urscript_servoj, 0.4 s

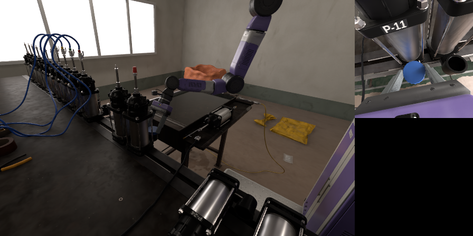R joints -30 6 -17 89 28 -71 -48, 599 445 78, -2 58 -82, 100 3 0, 67. Torso joints 596. Camera 32 948 527, 56 -70 -45, -77 -64 4
servoj([-0.5153, 0.1042, -0.2996, 1.5586, 0.4813, -1.2327, -0.8448])
rq_move(99)
set_torso([0.596])

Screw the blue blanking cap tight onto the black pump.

servoj([-0.5359, 0.0660, -0.3065, 1.6026, 0.3950, -1.1731, -0.6780])
rq_move(105)
